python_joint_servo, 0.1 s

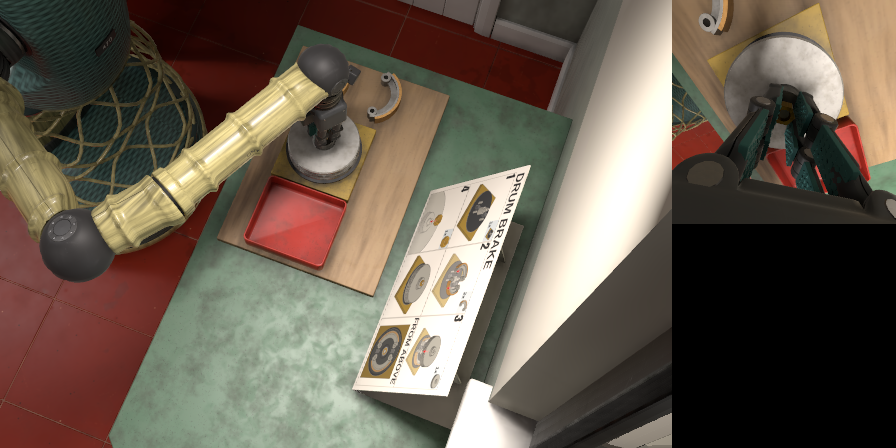R joints 110 25 87 99 -72 -92 -167, 697 38 128, 0 0 -100, 87 -49 0, 15. Torso joints 437. Camera 1115 -612 1766, -17 29 -94, 85 53 1
arm.servo_j([1.914, 0.445, 1.519, 1.728, -1.250, -1.613, -2.918])
arm.gripper.move(0.015)
torso.move(0.437)

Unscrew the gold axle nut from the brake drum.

arm.gripper.move(0.027)
